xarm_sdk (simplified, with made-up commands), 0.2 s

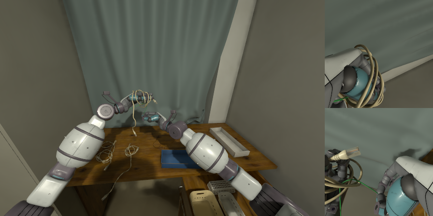R 796 133 453, 1 100 10, 98 1 -18, 0, tips 23 51 133, 29 65 135, 9 56 79. L 796 71 586, -1 -99 15, -100 1 0, 0, tips 14 -49 154, 30 -59 153, 5 -62 155. Base. Head 0 23. Camera 180 0 769, 92 0 -39, 0 -100 0
right.set_servo_cartesian([796.3, 133.1, 453.3, -61.3, -78.3, -28.6])
right.set_gripper_position(0)
right.move_thumb(23.5, 51.1, 133.5)
right.move_index(28.9, 64.9, 135.4)
right.move_middle(8.8, 56.1, 78.7)
left.set_servo_cartesian([796.0, 71.5, 586.2, -0.1, -81.6, 89.6])
left.set_gripper_position(0)
left.move_thumb(13.7, -49.0, 153.8)
left.move_index(29.8, -58.5, 153.5)
left.move_middle(5.3, -62.4, 154.9)
base.move(0.0, 0.0, 0.0)
head.move(-0.1, 22.8)

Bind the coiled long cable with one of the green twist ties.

right.set_servo_cartesian([795.6, 119.5, 450.0, -110.8, -79.0, 20.0])
right.move_thumb(25.7, 58.7, 129.5)
right.move_index(29.7, 57.5, 131.3)
left.set_servo_cartesian([795.8, 71.5, 586.6, -0.3, -81.5, 89.7])
left.move_thumb(22.9, -67.6, 148.7)
left.move_index(29.3, -50.7, 150.0)
left.move_middle(6.0, -57.0, 151.9)
base.move(0.2, -0.1, 0.0)
